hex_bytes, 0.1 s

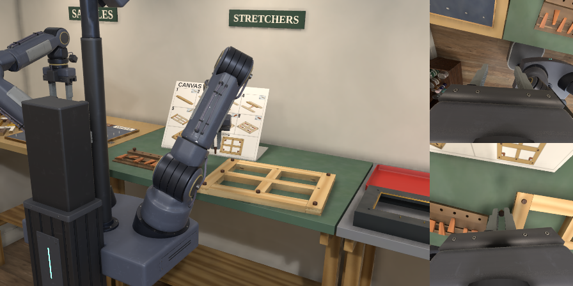R 12 478 1504, 3 98 17, 99 0 -15, 13. L -546 321 1503, 0 100 0, 92 0 -39, 59. Base. Camera 560, 1 30 95, 100 -2 0

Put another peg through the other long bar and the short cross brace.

7D094F800800800800FFF800800800800800800772800800800
